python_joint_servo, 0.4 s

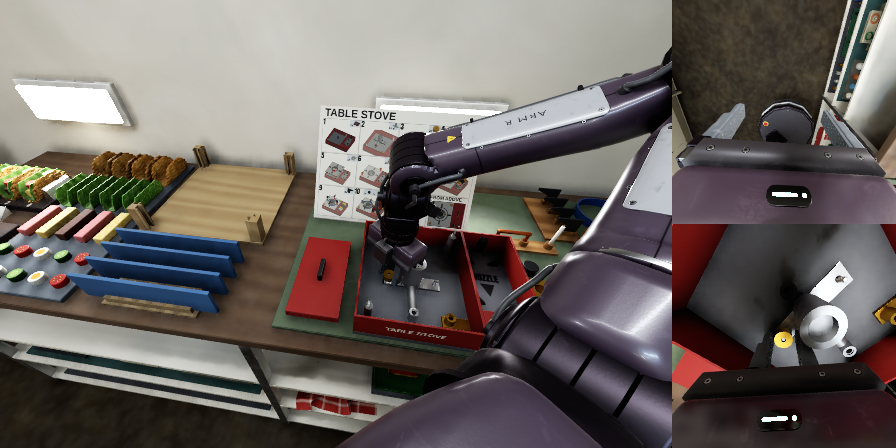R joints -13 120 -1 129 -60 14 44, 345 -357 48, -1 0 -100, -100 -4 1, 31. L joints 8 130 -13 117 -68 34 -19, 354 448 162, 0 0 -100, 71 -71 0, 110. Torso joints 621. Base. Head -36 43. Camera 120 -48 537, 59 -43 -68, -59 -81 0
right.servo_j([-0.219, 2.103, -0.014, 2.254, -1.049, 0.246, 0.766])
right.gripper.move(0.031)
left.servo_j([0.139, 2.275, -0.221, 2.037, -1.183, 0.593, -0.329])
left.gripper.move(0.110)
torso.move(0.621)
base.move(0.000, 0.000, 0.000)
head.move(-0.627, 0.751)

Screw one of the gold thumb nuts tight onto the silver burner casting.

right.servo_j([-0.231, 2.035, 0.026, 2.243, -1.118, 0.223, 1.449])
right.gripper.move(0.020)
left.servo_j([0.138, 2.273, -0.223, 2.039, -1.181, 0.589, -0.328])
torso.move(0.622)
